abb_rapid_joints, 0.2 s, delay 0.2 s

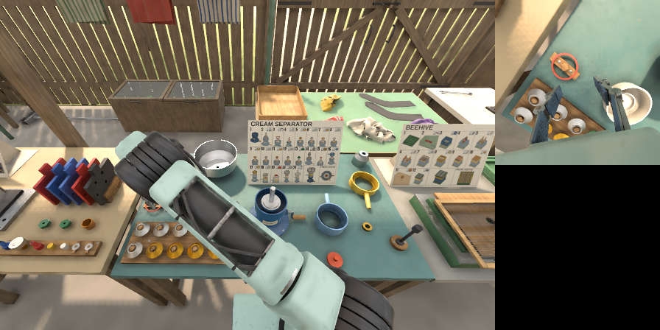R joints -57 66 -20 62 24 51 -20, 477 491 69, 5 6 -100, 82 -57 0, 76. Torso joints 421. Base. Camera 0 135 766, 69 0 -73, 0 -100 0
MoveAbsJ [-57.4,66.0,-19.7,62.0,23.6,51.1,-20.1], vmax, fine, tool0;
g_MoveTo 76.3;
Set_torso [421.1];
Set_base [0.0,0.0,0.0];

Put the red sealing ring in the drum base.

MoveAbsJ [-56.3,75.1,-17.8,46.0,22.1,55.3,-21.4], vmax, fine, tool0;
